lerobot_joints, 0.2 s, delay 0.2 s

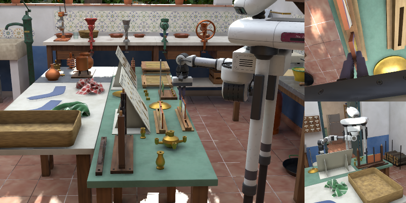R joints 88 93 -88 88 -87 92 -120, 647 -395 99, 0 0 -100, 87 50 0, 7. Torso joints 567. Base. Camera -144 1582 690, 43 -86 -28, -89 -45 1
{"j1.pos": 88.0, "j2.pos": 93.2, "j3.pos": -88.3, "j4.pos": 87.7, "j5.pos": -87.2, "j6.pos": 91.9, "j7.pos": -120.1, "grip.pos": 7, "t1.pos": 567.3, "forward.pos": 0.0, "left.pos": 0.0, "turn_left.pos": 0.0}

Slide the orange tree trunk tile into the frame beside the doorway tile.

{"j1.pos": 87.6, "j2.pos": 98.4, "j3.pos": -83.6, "j4.pos": 85.8, "j5.pos": -82.4, "j6.pos": 96.7, "j7.pos": -120.6, "grip.pos": 0, "t1.pos": 567.4, "forward.pos": 0.0, "left.pos": 0.0, "turn_left.pos": 0.0}
